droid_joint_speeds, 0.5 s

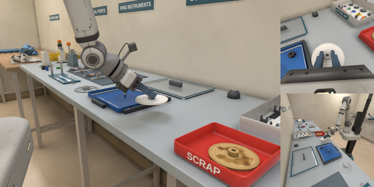R joints -42 31 131 -124 40 -19, 528 259 83, 79 -1 -61, -1 -100 0, 22. Torso joints 485. Camera 294 -400 294, 28 92 -29, 96 -29 -1

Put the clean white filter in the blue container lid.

[-0.36, 0.13, -0.34, 0.28, -0.09, -0.30, 0.84, 0.000]
